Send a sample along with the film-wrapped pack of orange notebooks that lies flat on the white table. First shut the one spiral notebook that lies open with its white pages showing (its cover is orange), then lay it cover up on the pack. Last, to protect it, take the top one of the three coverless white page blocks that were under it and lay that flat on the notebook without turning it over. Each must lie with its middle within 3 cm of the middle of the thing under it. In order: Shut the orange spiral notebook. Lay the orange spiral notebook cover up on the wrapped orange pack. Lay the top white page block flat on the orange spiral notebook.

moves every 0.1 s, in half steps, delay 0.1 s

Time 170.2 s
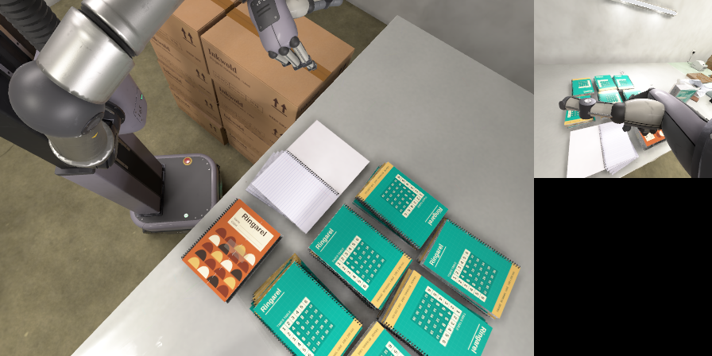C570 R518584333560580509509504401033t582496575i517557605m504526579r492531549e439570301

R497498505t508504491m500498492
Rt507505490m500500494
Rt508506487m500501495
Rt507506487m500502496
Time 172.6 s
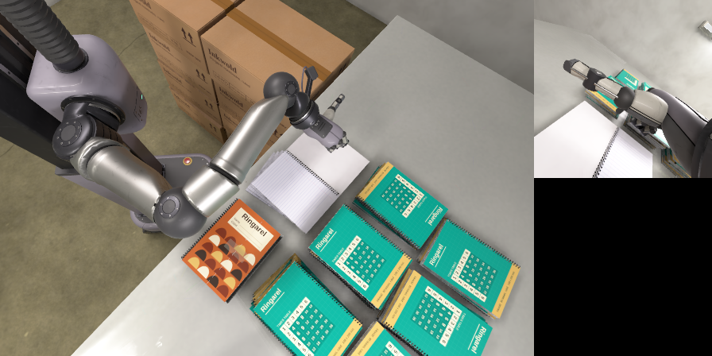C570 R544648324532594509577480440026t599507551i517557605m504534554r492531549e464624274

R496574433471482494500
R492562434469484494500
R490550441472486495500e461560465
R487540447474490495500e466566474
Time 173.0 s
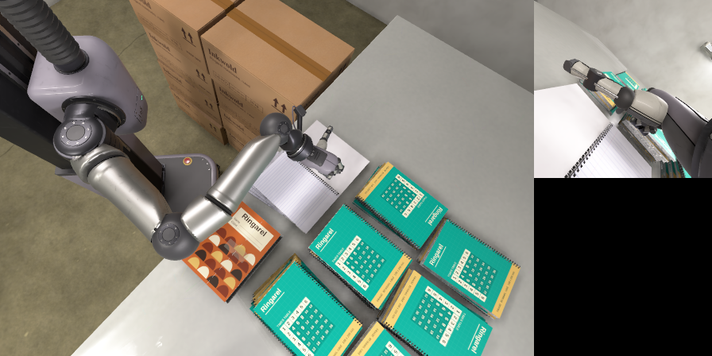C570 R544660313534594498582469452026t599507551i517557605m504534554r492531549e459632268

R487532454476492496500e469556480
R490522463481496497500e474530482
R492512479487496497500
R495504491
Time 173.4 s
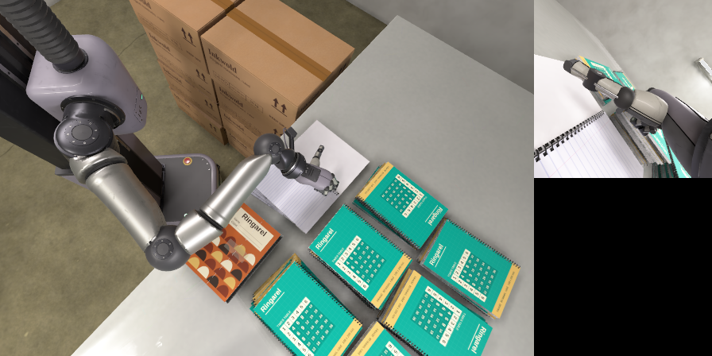C570 R542666304537592486584461462026t599507551i517557605m504534554r492531549e453641264

hold
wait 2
R500500500
R500504500
R498510501
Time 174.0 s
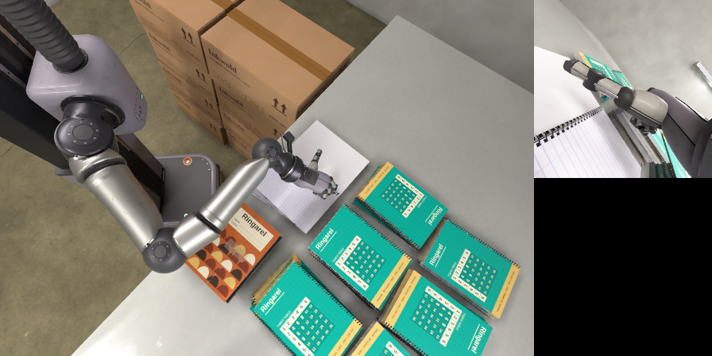C570 R542667303537591484584459464026t599507551i517557605m504534554r492531549e452642263

R499512502
R499514502
R499514502
R499514502
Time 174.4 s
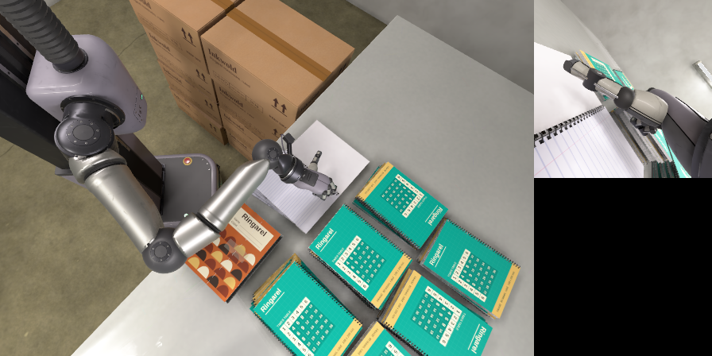C570 R542670303537591484584459463026t599507551i517557605m504534554r492531549e452642263

R499512502
R499512502
R499512502
R498512501
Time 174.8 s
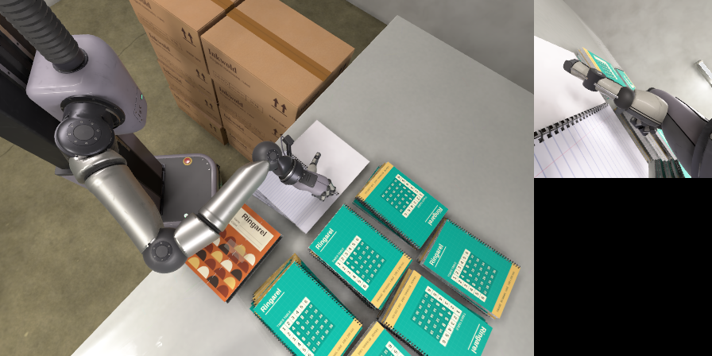C570 R541672303537591484584459464026t599507551i517557605m504534554r492531549e452643263

R498512501
R498514501
R499514502
R499514502
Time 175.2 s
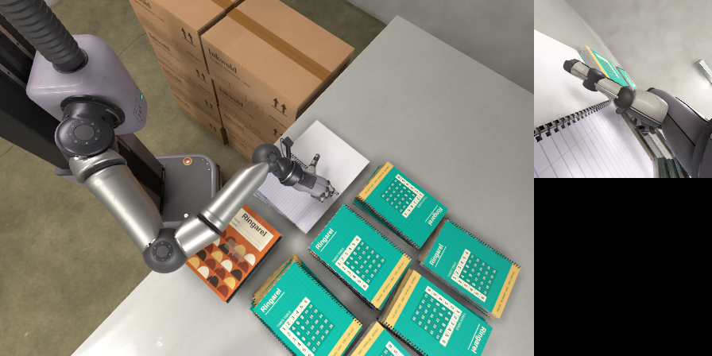C570 R541674303537591484584459464026t599507551i517557605m504534554r492531549e452644263

R501512502
R501514502
R501498502i501499501
Ri501498501
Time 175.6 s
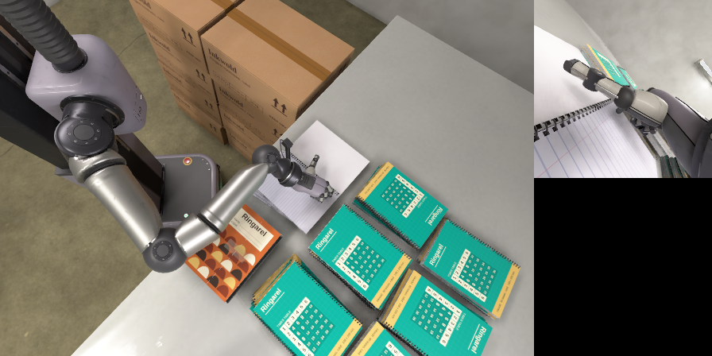C570 R541676303538591484583458463026t599507551i517558605m504534554r492531549e452644264

Ri501497500
Ri501497499
Ri500497499
R499500502i499498499
R498500494498500499500i499499498
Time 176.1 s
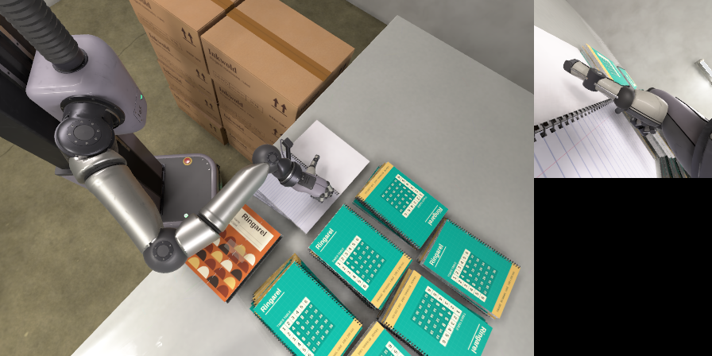C570 R542675303538591484584459463025t599507551i518556605m504534554r492531549e452644264

R498500480496500495500i498499498
R499500465495500491500i499500499
R498498455494500487500i499502501
R497498453494500485500i500502502
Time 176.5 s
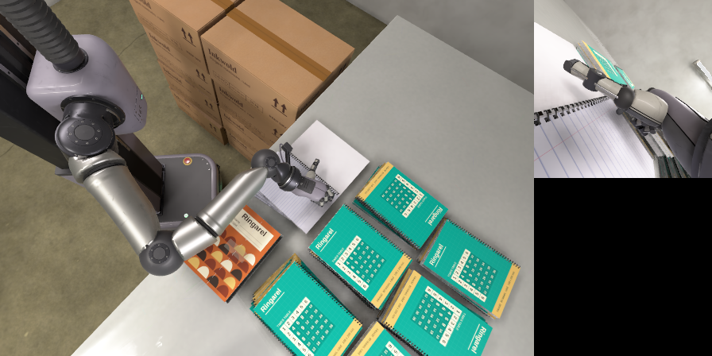C570 R542676298542589482582455465025t599507551i517556604m504534554r492531549e449643261

R498500455494500485500i501501501
R500504463495500489500
R502514477496500493500
R494518493498500499500
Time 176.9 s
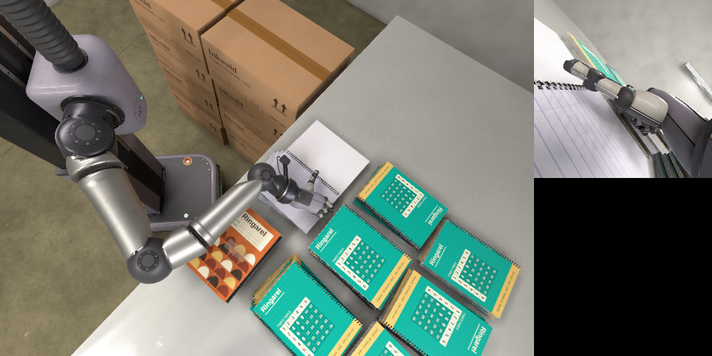C570 R542676290548585479578448466026t599507551i517557605m504534554r492531549e445643258

R483512515501500504500
R469502530504500507500
R461496538505500509500
R457496541505500511500e501504502
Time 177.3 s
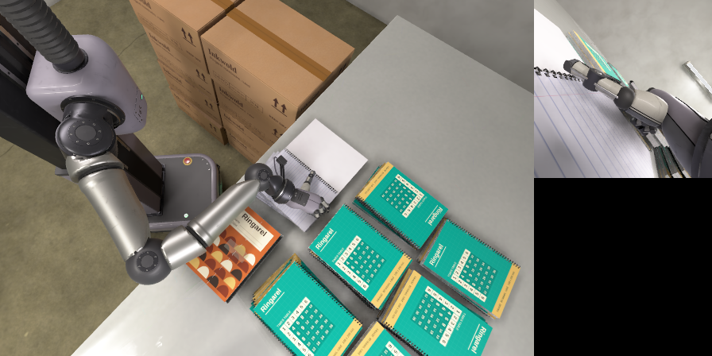C570 R539678293546587480580450465026t599507551i518558605m504534554r492531549e445643258

R457496541503500512500i500498501
R457496541503500512500i500497501
R459496540505500511500i500495500
R467494532505500509500i500494499
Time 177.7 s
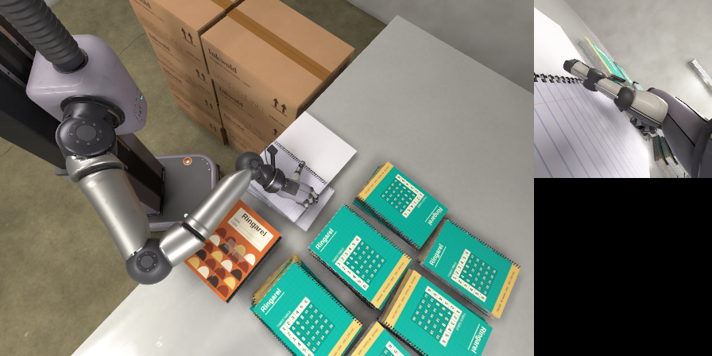C570 R530678301539590483583457464026t599507551i518557606m504534554r492531549e445643258

R483490519i500496498
R491488511i500501499
R487490514i501505499
R477494521i501506499
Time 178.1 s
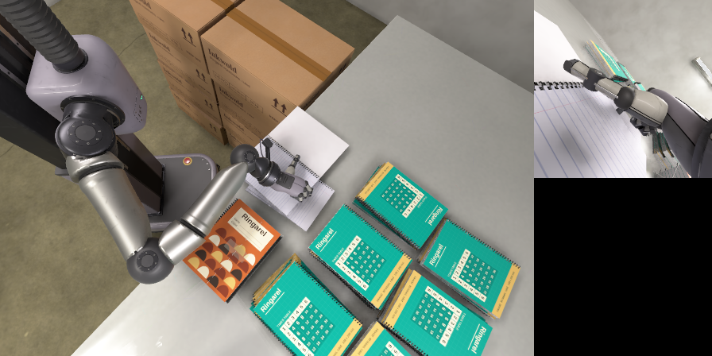C570 R528676304537591484584460464025t599507551i518556605m504534554r492531549e445642259

R469498530i500503500
R467498530i499500501
R469500531i499495501
R475492524i499493501
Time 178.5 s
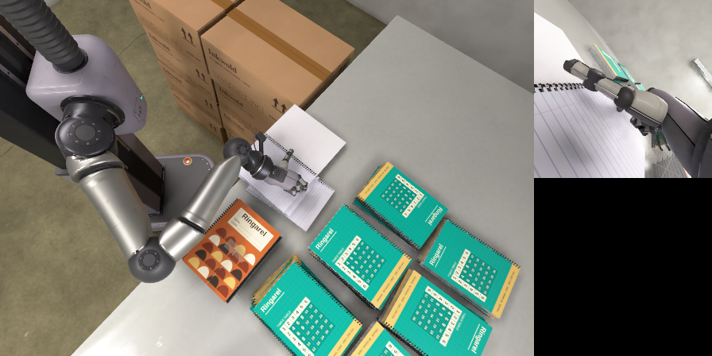C570 R523676308537591484584459464027t599507551i518560606m504534554r492531549e446643259

R487476514i499492500
R495460505i500490499
R502452499i500495498
R502458499i501502499e502492501
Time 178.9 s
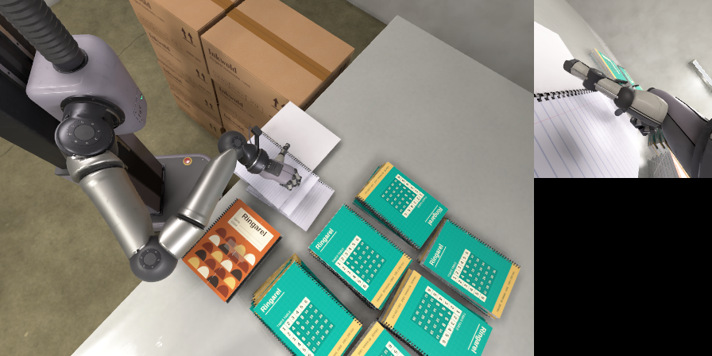C570 R521671310537591484584460464022t599507551i517550605m504534554r492531549e447641259

R502474499i501506500
hold
hold
hold
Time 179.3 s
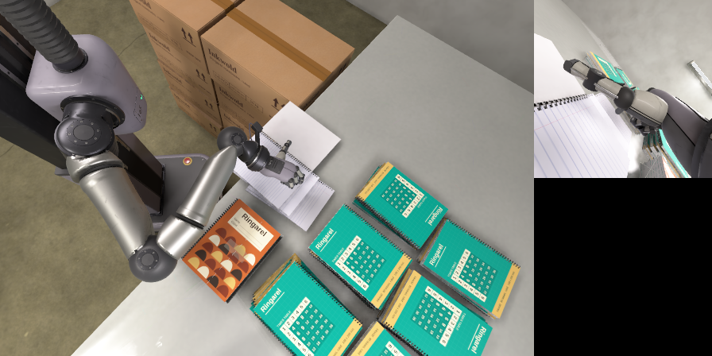C570 R521668309537591484584460464025t599507551i518556605m504534554r492531549e447641259

R499494502
R499482502e500486500
R499464502e500468500
R501448502e500452500
R499436502e500444500
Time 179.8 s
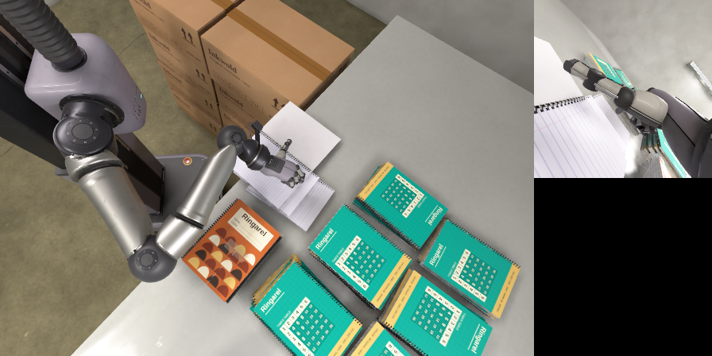C570 R521664310537591484584460464025t599507551i518556605m504534554r492531549e447637259

R499438502e500442500
R498440501e500442500
R498448501e500448500
R500456500e498456499
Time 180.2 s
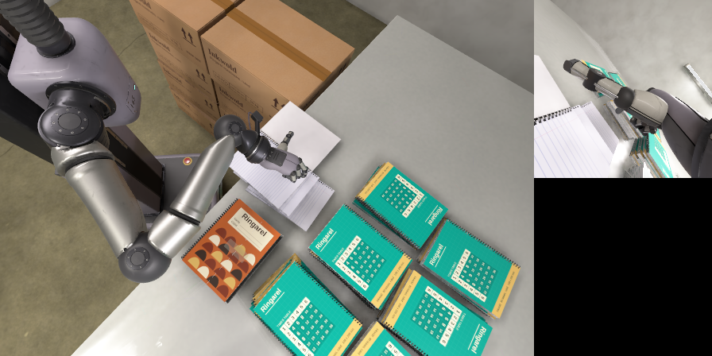C570 R521654310537591484584460464025t599507551i518556605m504534554r492531549e447627259

R501470502e498464501
hold
R499496502
hold
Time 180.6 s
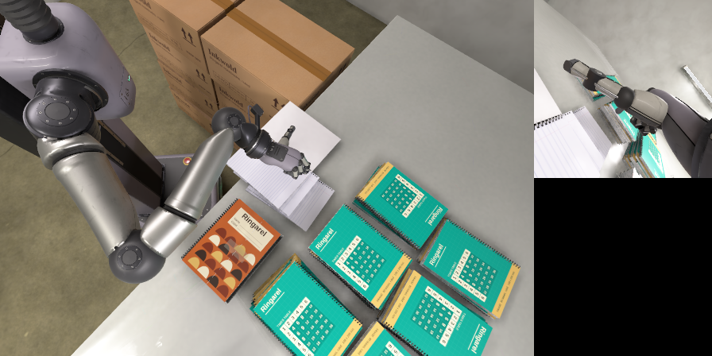C570 R522649309537591484584460464025t599507551i518556605m504534554r492531549e447622259

hold
hold
R492504531498498492500t492495515i502522500m500500518r500502506
R484510561497496482500t472490535m500528547
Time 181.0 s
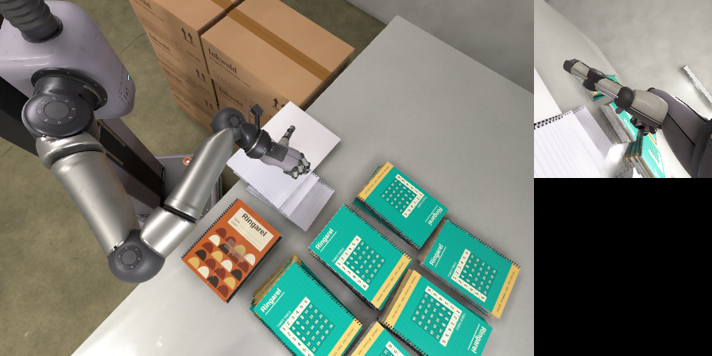C570 R521649310538591484584459464029t597506555i518561606m504532558r492532551e447623260

R475520596496494472500t448490545m501541547r500502505
R472524614497492466500t428498536m501542528
R469526625496492464500i500502500m501525507e561558578
R470526629496492462500e561562591
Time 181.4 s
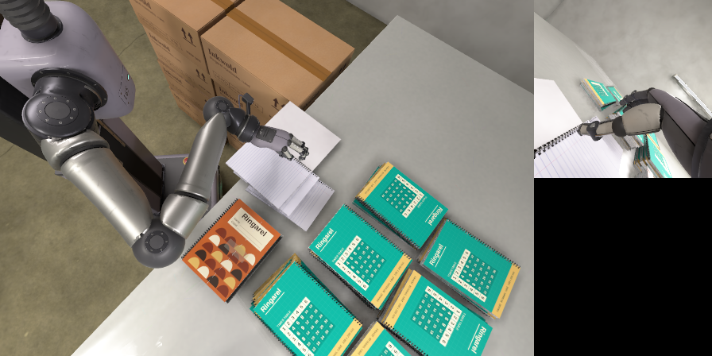C570 R518653328554582483576443468067t526497604i520578605m505575605r492533555e456630269

R468528630496492462500t489502500m500504500e556564603
R468528630495492460500t493501500e549558609
R467532628495492460500e539556616
R466536622496492457500e521562612
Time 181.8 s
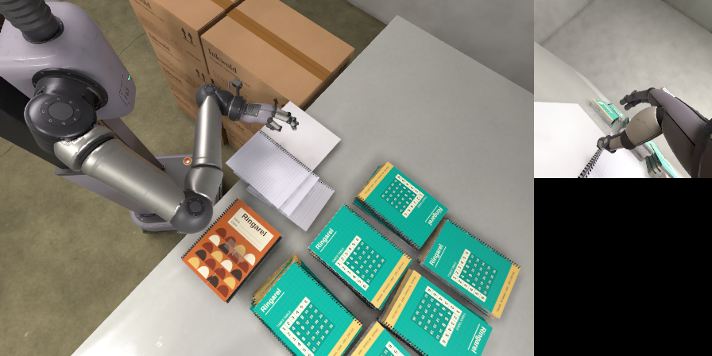C570 R513657350573567484562426473066t514500605i520579605m505578605r492534556e465640287

R465546603498494457500e497574599
R465558583500494454500e473584580
R471568558502496454500e455586562
R480570539502498456500e446580546
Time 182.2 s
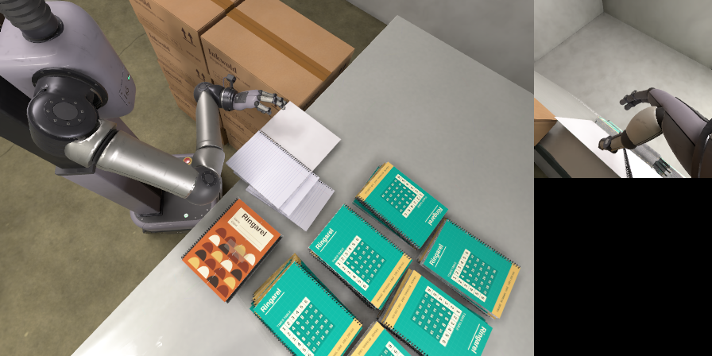C570 R508666365588545486541412476066t513500605i520579605m505578605r492534556e463654303

R505554511501498466500e453558519
R530532488500498479500e467534495
R544514473e479516477
R546504471e489504476
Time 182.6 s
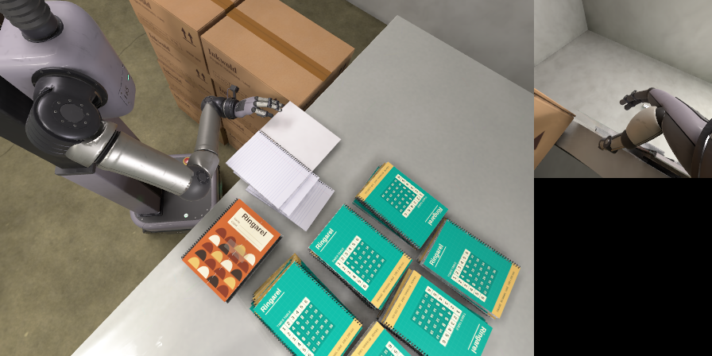C570 R512673365594531487527407475066t513500605i520579605m505578605r492534556e456661304

R531500479
hold
hold
hold
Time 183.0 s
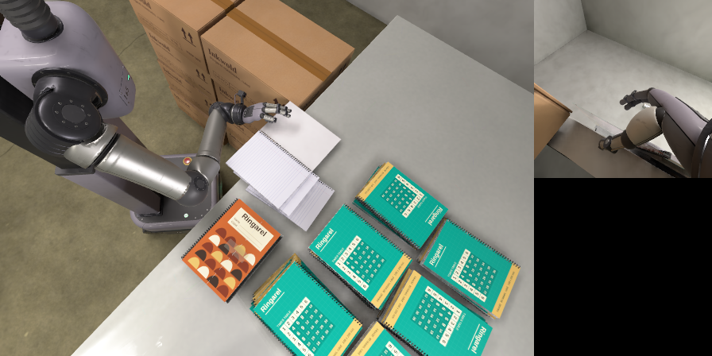C570 R516673363594531487527407475066t513500605i520579605m505578605r492534556e456661302

hold
R496478495515500494500e495504497
R493458490529502486500e483514492
R486442479546502479500e468526490
R482442472554502477500e456534490
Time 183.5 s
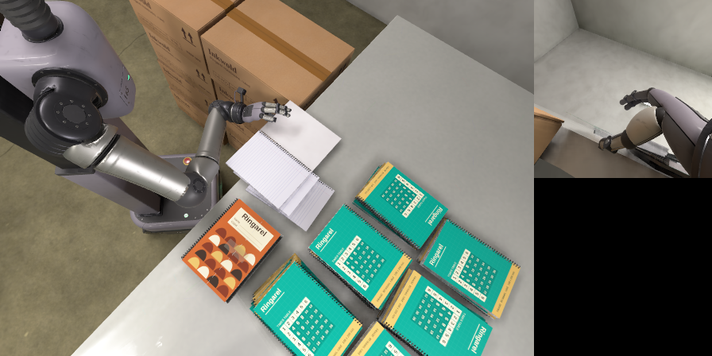C570 R515668361596527490521410462066t513500605i520579605m505578605r492534556e453663301

R477448463560500477500e453534486
R474458458563500480500e450532485
R471468454564500482500e442534485
R468476451565500486500e434536487
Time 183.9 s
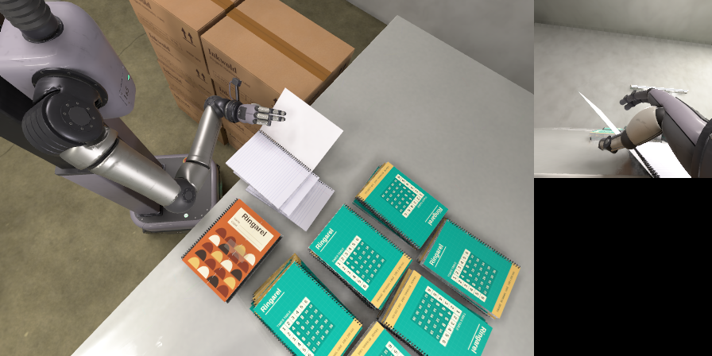C570 R511660354599517499511428432066t513500605i520579605m505578605r492534556e445669299

R462486446565500488500e434530481
R455494442564500490500e442520473
R448506440560502493500e439516469
R443518443553504498500e426518473
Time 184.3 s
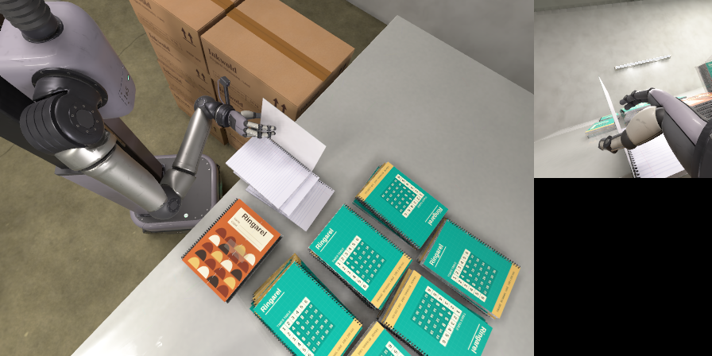C570 R503658345599510504508458410066t513500605i520579605m505578605r492534556e434673294

R438526455540508503500e425518484
R434532471527510507500e422520497
R432534486513512511500e424520509
R432536496506512513500e421520520
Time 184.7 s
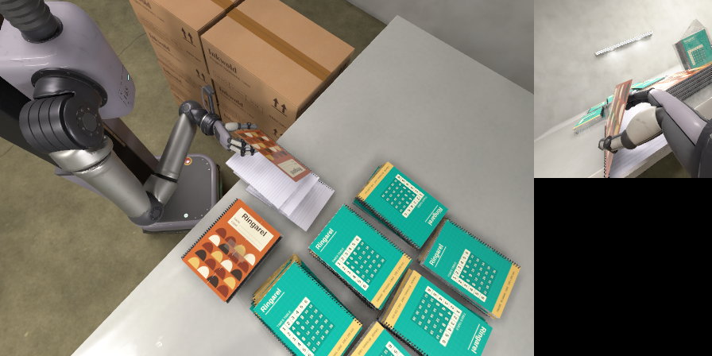C570 R492663338599513502504477403066t513500605i520579605m505578605r492534556e420677293

R434536502498514515500e421518528
R441536504496514516500e422516534
R454538505491512513500e432512532
R466538503488508510500e452506520
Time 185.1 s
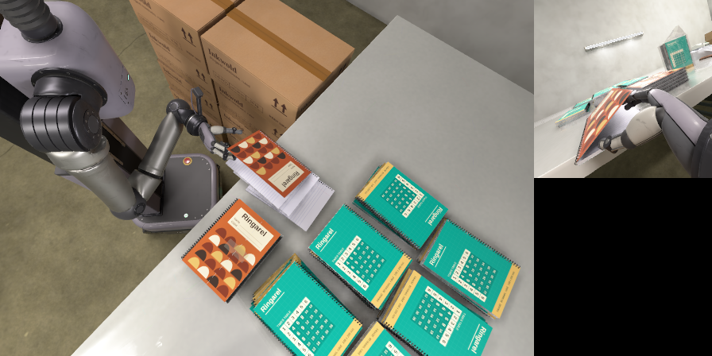C570 R482670338597521494499476403066t513500605i520579605m505578605r492534556e407679298

R471534508483504505500e470502511
R471526514478500502500e470500511
R467518524475498499500e464500514
R466512528475496499500e468500513
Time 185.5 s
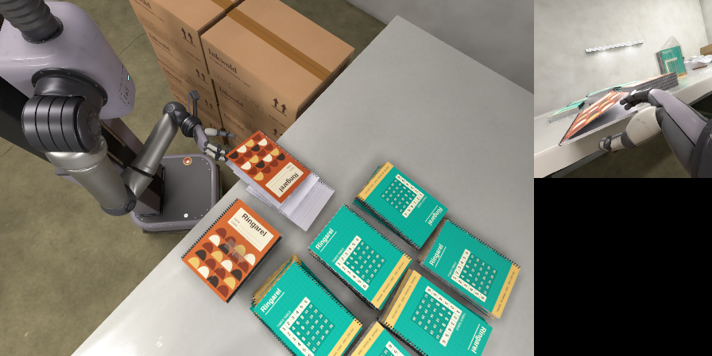C570 R476675340597522490498464407066t513500605i520579605m505578605r492534556e401680300

R475506522483496499500
hold
hold
hold
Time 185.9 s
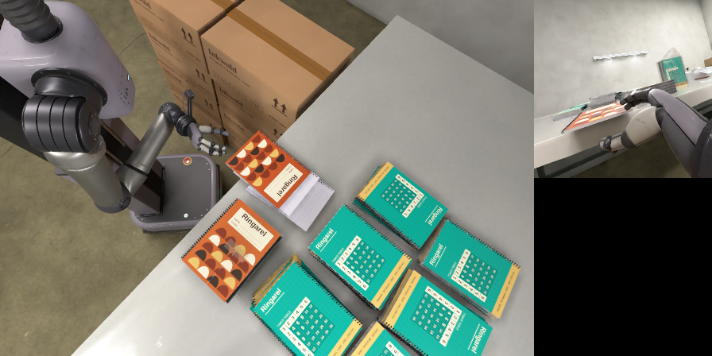C570 R473676342597521490500457409066t513500605i520579605m505578605r492534556e399680301

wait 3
R502500501
hold
hold
R501500496484498500500t500508500i500492500m500491500
R497500490469496502500t500512500i500488500m500488500
R496502487457494504500t500511500i500489500m500488500
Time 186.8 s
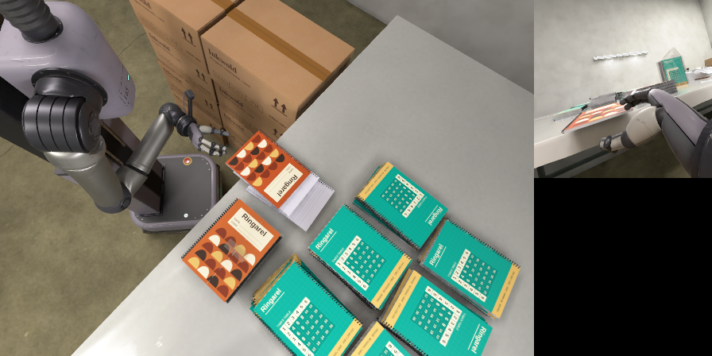C570 R473676342597521489500454411057t513504605i520574605m505574605r492534556e399679299

R496502487455492504500t500510500i500489500m500488500
R496502487453492503500t500510500i500488500m500488500e499486459
R494500487453492503500t500510500i500495500m500495500
R494500487455492502500t500503500i500494500m500496500
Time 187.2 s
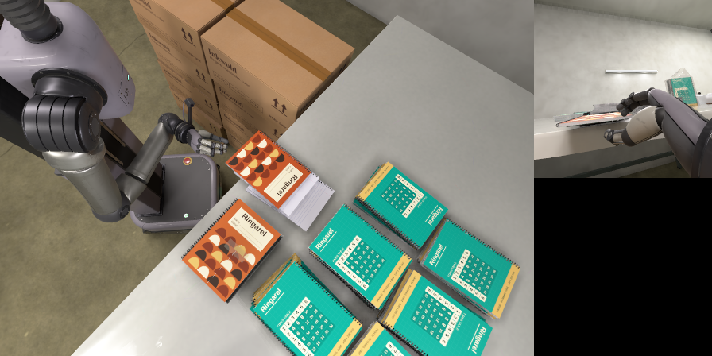C570 R473676339597520488505432427029t513517605i520559606m505558605r492534556e400677292

R494500487455492504500t500504500i500497500m500498500
R496502487455494504500t500504499i500496499m500497499
R496502487454494505500t501514496i499493498m500493498r500500498
R494502487455494502500t500504499i500498500m500499500r500501500e499476459
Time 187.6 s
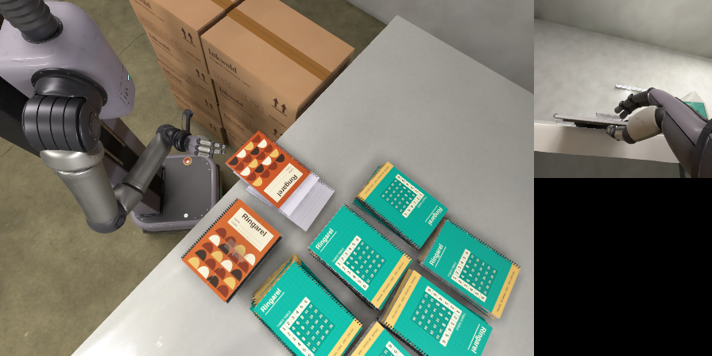C570 R472676337597519487510415448020t513523604i520555605m505555605r492534555e400674285

R494502487455492502500t500508498i500496499m500497499r500501498e498474457
R496502487455492502500t499494502i501504501m500503501r500500501e498472457
R498500486454492505500
R504500484455492504500
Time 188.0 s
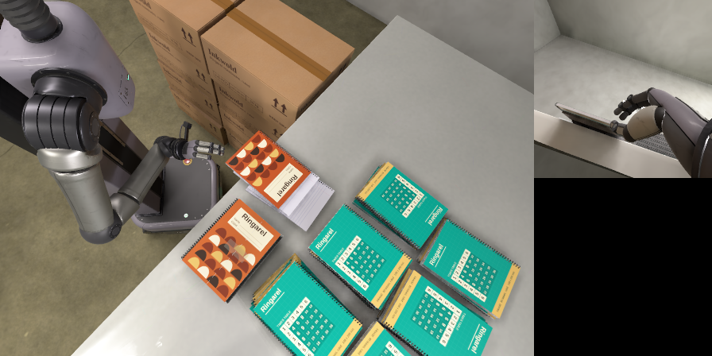C570 R471677334598517487513404474014t513527604i520553605m505554604r492534555e400669277

R511500480457494504500i500501500
R525500478469496502500
R537500477482498501500
R546500479
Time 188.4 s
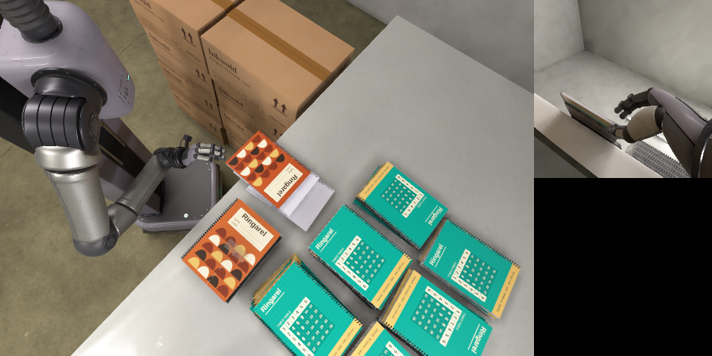C570 R473677330598516486516401496020t512523605i520555605m505555605r492534555e403664271

R545500481
R530500488e507498496
hold
hold
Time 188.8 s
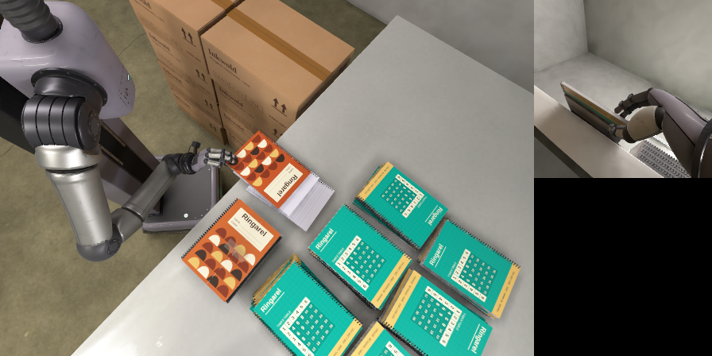C570 R480677327598516486516401498020t512523605i520555605m505555605r492534555e405663270

R501498502
hold
Rt500505500i500496500m500497500
Rt500506500m500496500
R501500502499500498500t500506500i500495500m500496500
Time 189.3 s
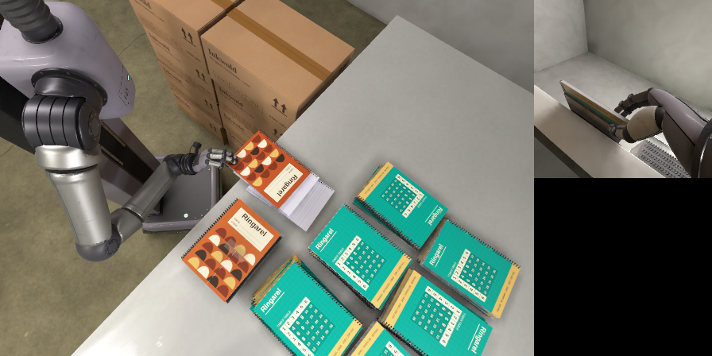C570 R480677327598516486516401498016t512525605i520553605m505554605r492534555e405664270

R501500502499500496500t500505500i500495500m500496500
R501500502498500494500t500505500i500495500m500496500
Rt500505500i500495500m500496500
R501500502499500496500m500496500
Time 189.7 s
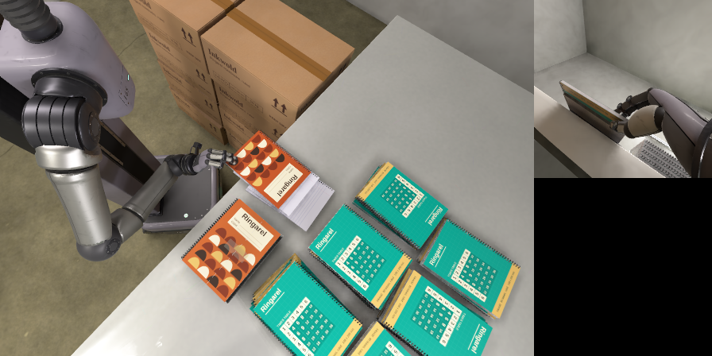C570 R480677327598514486514401498005t513531605i520548606m505549605r492534555e406664270

R501500502499500496500t500500499i499500499m500495500
R501500502499500496500t501509496i498495498m500497498
R501500502499500496500t503524490i497489496m499492495r500500498
Rt505535481i496483492m499486491
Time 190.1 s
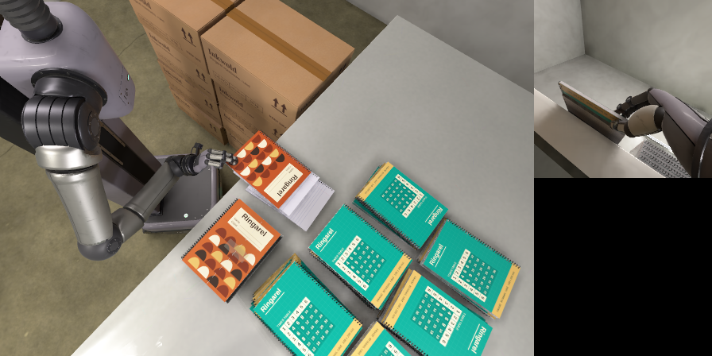C570 R480677327598511486511401499002t513532604i520547605m505547605r492534555e406664270

R501500502t505536479i496481491m499484491r500500497
hold
Ri494483491m500485491r500500498
Ri495482491r500500498
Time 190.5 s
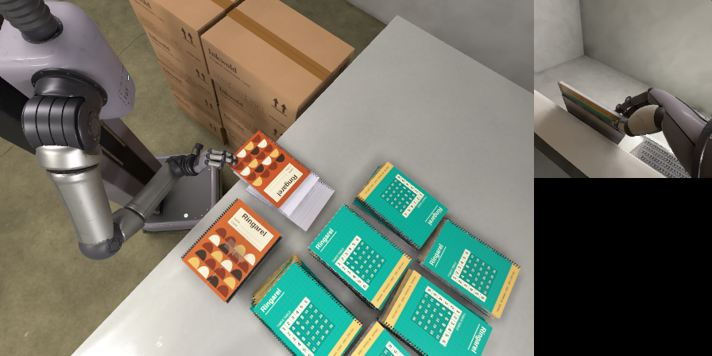C570 R480677327598510486510401499000t513534604i520546605m505546605r492534552e406664270

R501490502r500500498e498490501
R501474502e498474501
R501454502r500500498e499456498
R501440502e501446496
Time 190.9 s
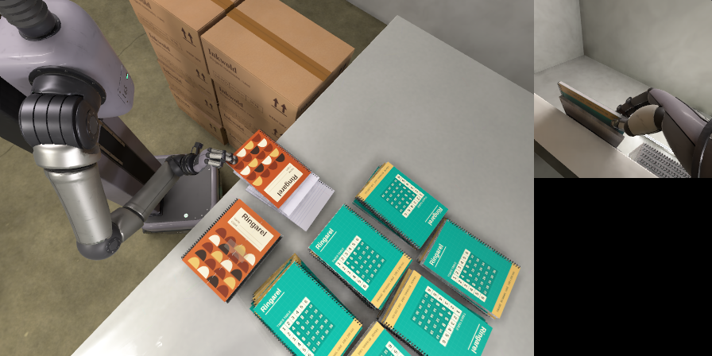C570 R480674327598510486510401499000t513534604i519546605m505546605r492534550e406663270

R501436502e501444496
R499438502r500501498e501444496
R499446502e499446498
R501450502e500448500
